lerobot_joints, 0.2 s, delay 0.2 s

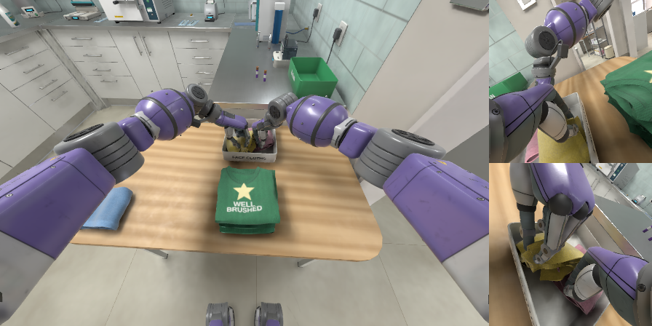R joints 93 19 -78 58 65 -55 9, 640 -66 827, -15 -8 -99, 85 50 -17, 0, tips 15 39 124, 17 51 124, 7 44 69, -10 41 62. L joints 94 15 -72 41 118 -69 -71, 591 9 876, -13 -22 -97, -10 97 -21, 2, tips 16 -36 123, 16 -61 125, 7 -45 63, -10 -43 56. Torso joints 435. Base. Head 0 52. Camera 160 0 1311, 62 0 -78, 0 -100 0
{"right_j1.pos": 92.6, "right_j2.pos": 19.0, "right_j3.pos": -77.7, "right_j4.pos": 57.7, "right_j5.pos": 65.3, "right_j6.pos": -55.0, "right_j7.pos": 9.0, "right_grip.pos": 0, "right_thumb_x.pos": 15.1, "right_thumb_y.pos": 39.5, "right_thumb_z.pos": 123.9, "right_index_x.pos": 16.9, "right_index_y.pos": 51.1, "right_index_z.pos": 124.4, "right_middle_x.pos": 6.7, "right_middle_y.pos": 43.8, "right_middle_z.pos": 69.2, "right_ring_x.pos": -10.4, "right_ring_y.pos": 41.3, "right_ring_z.pos": 61.7, "left_j1.pos": 93.7, "left_j2.pos": 15.3, "left_j3.pos": -72.4, "left_j4.pos": 41.3, "left_j5.pos": 117.7, "left_j6.pos": -68.8, "left_j7.pos": -71.4, "left_grip.pos": 2, "left_thumb_x.pos": 16.3, "left_thumb_y.pos": -36.2, "left_thumb_z.pos": 122.9, "left_index_x.pos": 15.5, "left_index_y.pos": -60.8, "left_index_z.pos": 124.8, "left_middle_x.pos": 6.6, "left_middle_y.pos": -44.8, "left_middle_z.pos": 62.6, "left_ring_x.pos": -10.0, "left_ring_y.pos": -42.8, "left_ring_z.pos": 55.8, "t1.pos": 434.8, "forward.pos": 0.0, "left.pos": 0.0, "turn_left.pos": 0.0, "pan.pos": -0.1, "tilt.pos": 51.7}

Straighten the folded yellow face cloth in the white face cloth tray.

{"right_j1.pos": 92.2, "right_j2.pos": 18.8, "right_j3.pos": -77.9, "right_j4.pos": 57.1, "right_j5.pos": 65.4, "right_j6.pos": -54.9, "right_j7.pos": 8.7, "right_grip.pos": 0, "right_thumb_x.pos": 15.1, "right_thumb_y.pos": 42.1, "right_thumb_z.pos": 123.4, "right_index_x.pos": 16.9, "right_index_y.pos": 52.5, "right_index_z.pos": 124.8, "right_middle_x.pos": 6.7, "right_middle_y.pos": 43.8, "right_middle_z.pos": 68.8, "right_ring_x.pos": -10.4, "right_ring_y.pos": 41.3, "right_ring_z.pos": 61.3, "left_j1.pos": 94.9, "left_j2.pos": 16.2, "left_j3.pos": -74.9, "left_j4.pos": 42.3, "left_j5.pos": 120.2, "left_j6.pos": -68.2, "left_j7.pos": -71.2, "left_grip.pos": 0, "left_thumb_x.pos": 16.5, "left_thumb_y.pos": -46.1, "left_thumb_z.pos": 119.9, "left_index_x.pos": 17.7, "left_index_y.pos": -47.7, "left_index_z.pos": 120.4, "left_middle_x.pos": 6.6, "left_middle_y.pos": -44.9, "left_middle_z.pos": 62.7, "left_ring_x.pos": -9.9, "left_ring_y.pos": -42.6, "left_ring_z.pos": 55.9, "t1.pos": 435.1, "forward.pos": 0.0, "left.pos": 0.1, "turn_left.pos": 0.0, "pan.pos": -0.1, "tilt.pos": 51.7}
